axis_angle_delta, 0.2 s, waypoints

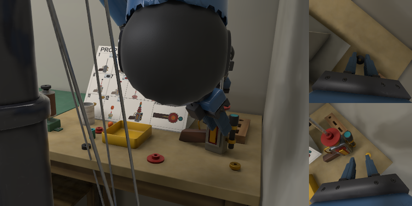R 326 -130 116, 62 -5 -79, -9 -100 0, 31. L 620 117 62, 23 32 -92, 82 -58 1, 25. Base. Camera -232 -508 356, 64 72 -27, 75 -66 2

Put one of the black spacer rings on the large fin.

right position: 0.1 -0.1 0.0
left position: 0.8 -1.9 3.4; rotation: -0.22 0.13 0.97 18.1; gripper: 0.0
base: 0.0 0.0 0.0
